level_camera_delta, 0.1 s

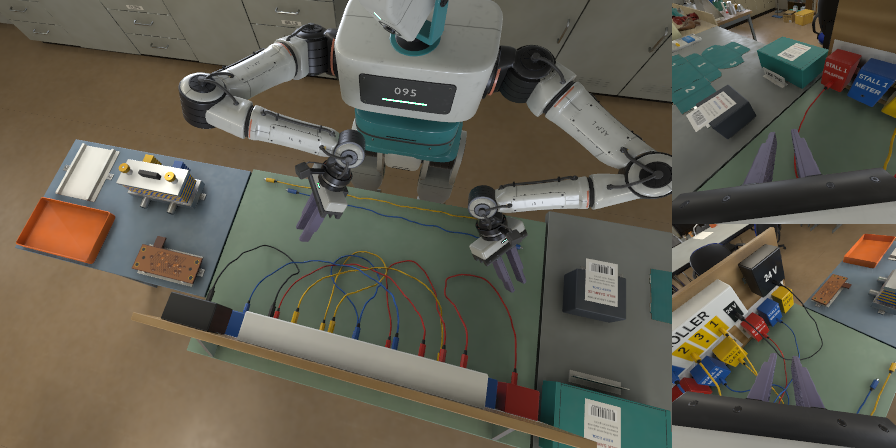R -172 839 306, -50 77 -39, -30 26 92, 28. L 354 981 196, 41 71 -58, -82 0 -58, 28. Base. Camera 1096, -10 93 36, 99 11 0

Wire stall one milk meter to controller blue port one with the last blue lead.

R462519534506514504500 L500506527501487500500 B500500500
